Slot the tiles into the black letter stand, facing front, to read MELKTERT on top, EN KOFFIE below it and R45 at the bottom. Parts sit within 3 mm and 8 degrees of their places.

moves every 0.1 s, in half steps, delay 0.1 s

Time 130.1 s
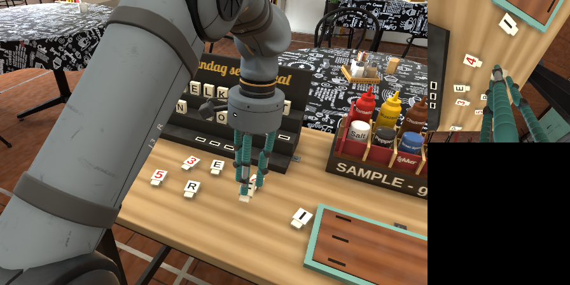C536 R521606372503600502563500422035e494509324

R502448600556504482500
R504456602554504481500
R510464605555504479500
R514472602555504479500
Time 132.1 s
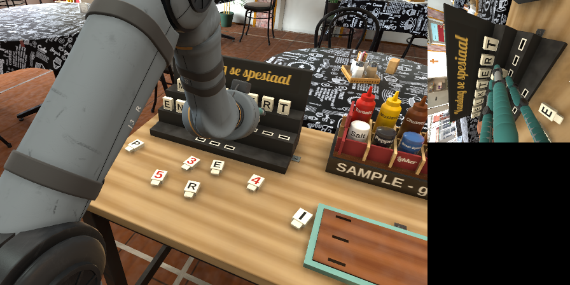C536 R527599418536547581567547443035e489512335

hold
hold
R498506498
R499514496500500502500
R499520496499500504500
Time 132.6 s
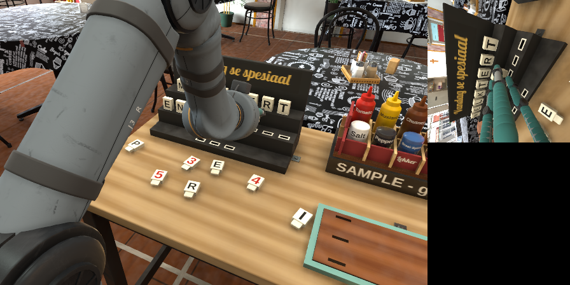C536 R527600417536547581567547443035e489513335

R500520498
R500518500
R500518500
hold
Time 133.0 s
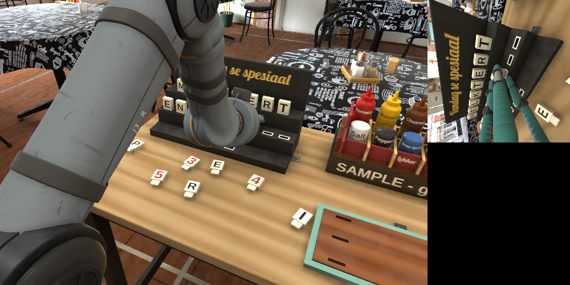C536 R527604417535548580566548443035e490516337

R500504500
hold
hold
R500500500500500500510
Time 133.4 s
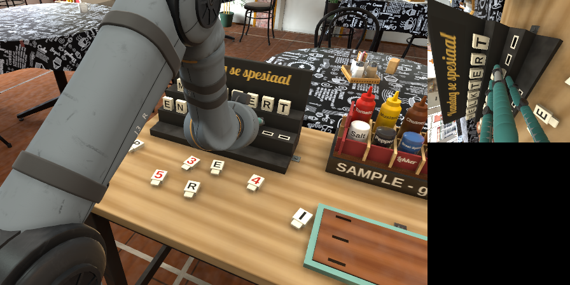C536 R527605417535548581566548443035e490516337

R500500500500500500504
R499498496494498499500
R496494487484496497500
R496486475472492495505
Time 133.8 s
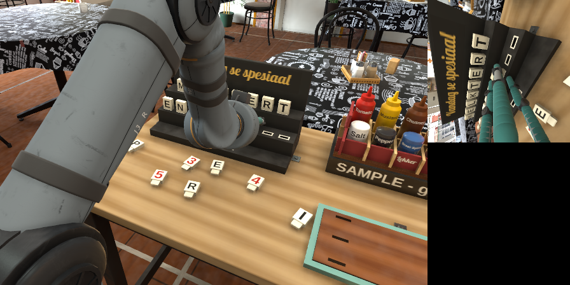C536 R527605416534552578568544441039e489514336

R497480461459486493500
R500480453457484492500
R506486456468486496500
R508494465476490498500
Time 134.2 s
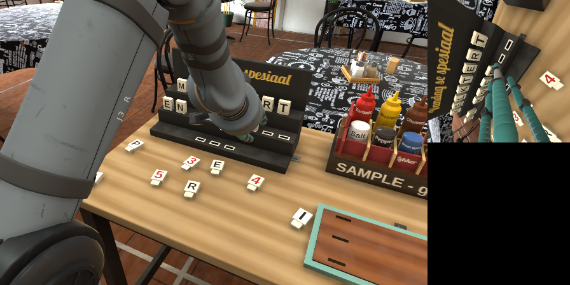C536 R527601407530570565576524439044e487504327

R510498467480492498500
R514496468480492496500
R517496462480492496522
R523502439470484499500
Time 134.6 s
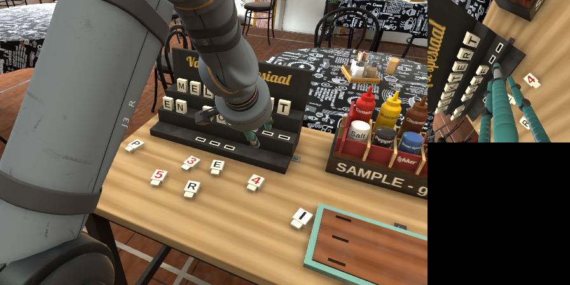C536 R530600399528579555580513441045e489503320

R530508412459476501500
R532514398455468502500
R543518398453464500500
R550524403452464497500
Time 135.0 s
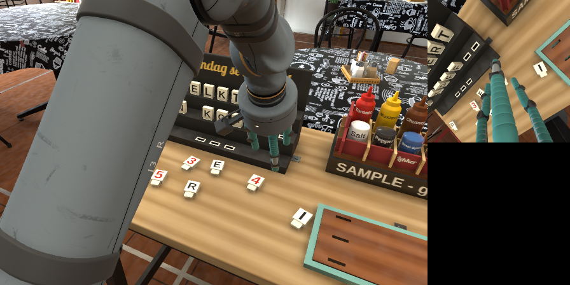C536 R538603378520593532591495458066e498505312

R551526410452464497500
R545528421452462497500
R538530434454460496500
R532532447454460494500
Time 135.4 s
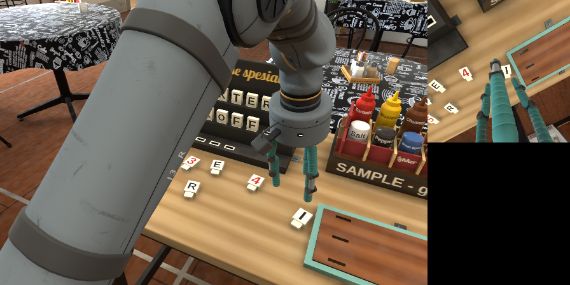C536 R548608361517599503598484489066e504511316

R528530458457460492500
R521528471461460491500
R513528482465464492500
R505524493475472493500
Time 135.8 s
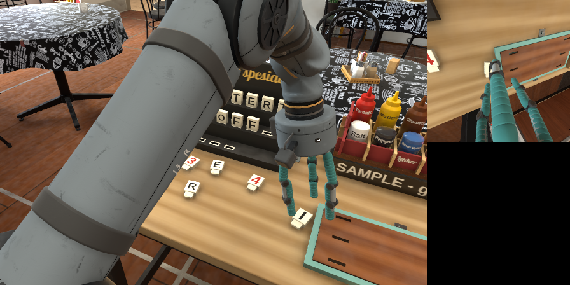C536 R552614354524595480595481523066e504519325

R502518500483482495500
R500510502491490496500
R500508502
hold
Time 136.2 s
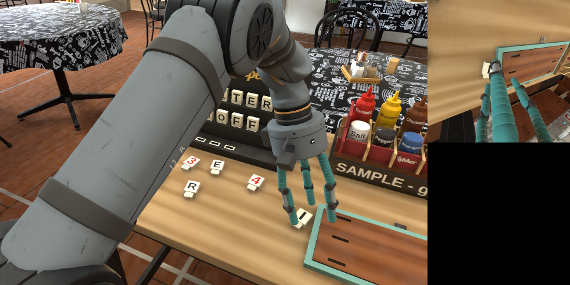C536 R553617354528593475592481533066e503522329

hold
hold
R498512500
R496522499500498502500
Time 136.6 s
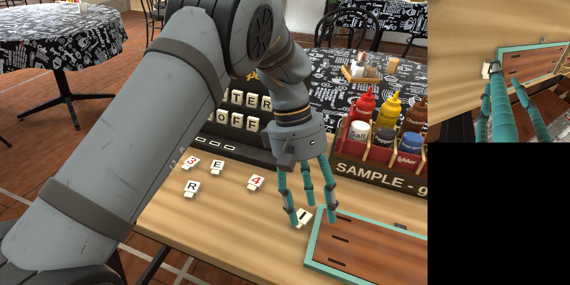C536 R553618354528593475592481533066e503522329

R496524499
R500518500500498500492
R500510500
hold
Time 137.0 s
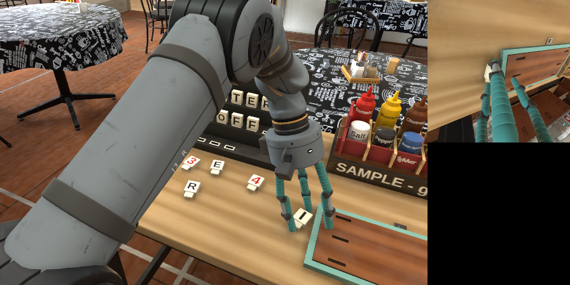C536 R552622354528593475592482534061e504524330

hold
R500498502500500500490
R500490500
R496480497500498500500
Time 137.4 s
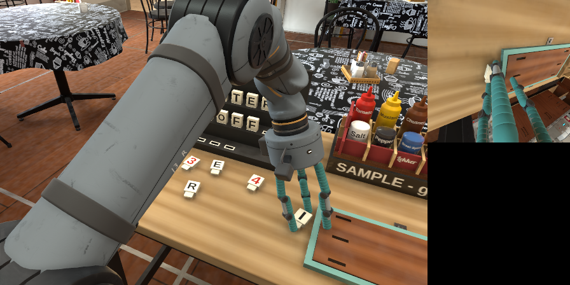C536 R552621354528593475592481534059e503524330

R483474483500490500500
R465472467500480500500
R452482453500474500500
R445498445500472502500
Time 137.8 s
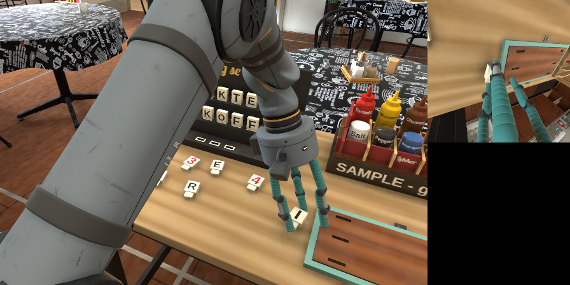C536 R545616347532592480586480547058e498513323

R454516453500476502500
R469526468498484502500e490494478
R484528485497492504500
R497522495500496502510
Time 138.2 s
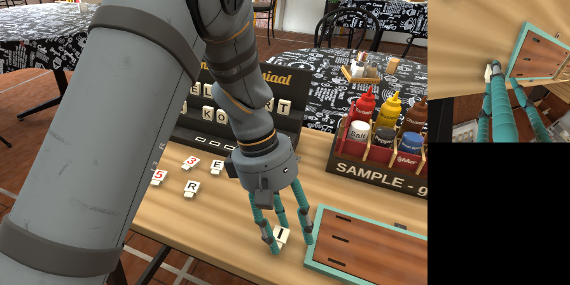C536 R538621340534593484579481558058e495509317

R500512500500498500508
R500502500500500500500
hold
R500498500
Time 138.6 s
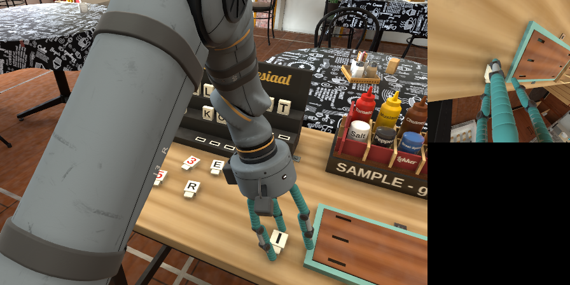C536 R538622340534593484579481559066e496510317

R500494500
R500486500
R500476500
R500472500500502500500
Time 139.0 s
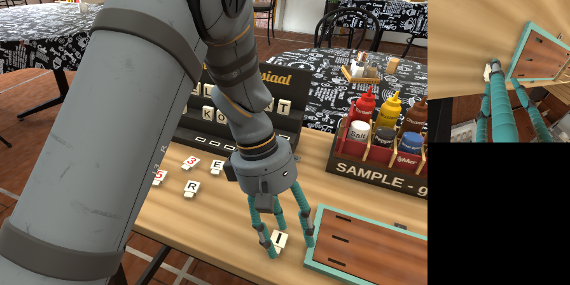C536 R538619340534593484579481558066e495508316

R500480500500510500500
R498492502498520500478
R497498504496534499500
R498498502496546499500
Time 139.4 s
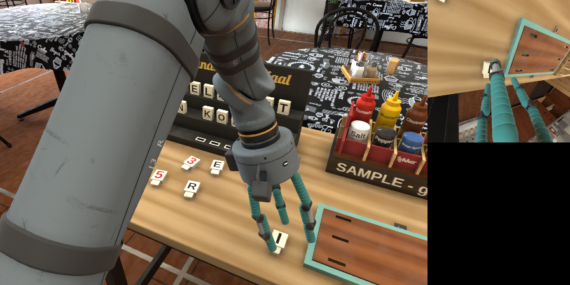C536 R538616340531592478587482546060e495509318

R499496504496554497500
R499496506494556497500
R498494510494556499500
R498494512496556499500
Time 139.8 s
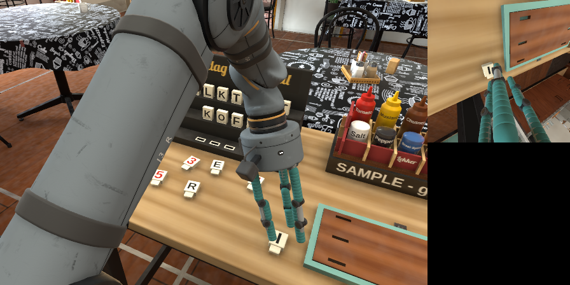C536 R537615342519591464598482507044e498515326

R498498512496554497500
R498500510496554497500
R498504510496556497500
R499506508496556497500
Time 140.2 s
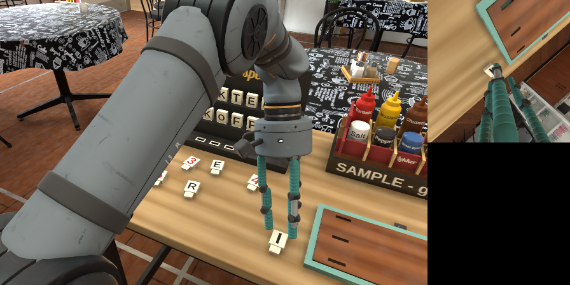C536 R537615344503590457592480466044e504525333

R497508506494554497500
R497508504496554497500
R498508502496548499500
R498506500496540499500
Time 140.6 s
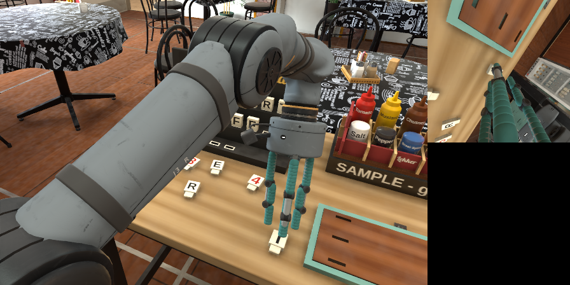C536 R536616345486589456571478433044e509536335

R498504502498528500500
R498502502500518500500
R500502500
R500502500
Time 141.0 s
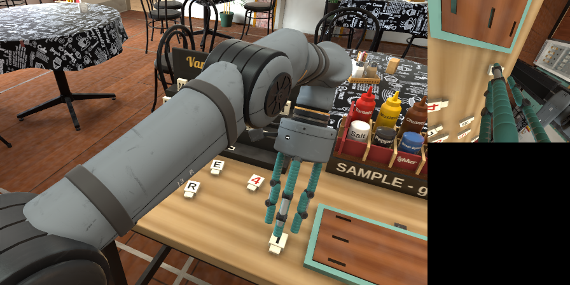C536 R536617345479588458559477423044e512540335

hold
hold
R502512498498500498500
R504524499498502498500
R502526500500502500500
